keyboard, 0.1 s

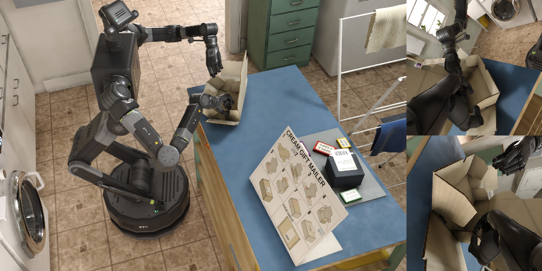R 77 1356 1413, 64 76 -12, 26 -6 96, 0, tips 17 38 105, 20 52 108, 7 45 62, -10 43 56, -22 42 51. L 11 1308 1642, 28 96 -5, 12 2 99, 17, tips 17 -25 106, 17 -69 108, 6 -44 74, -10 -40 66, -21 -39 60. Base. Camera 1412, -3 73 68, 100 4 0

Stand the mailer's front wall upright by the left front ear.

L> x1
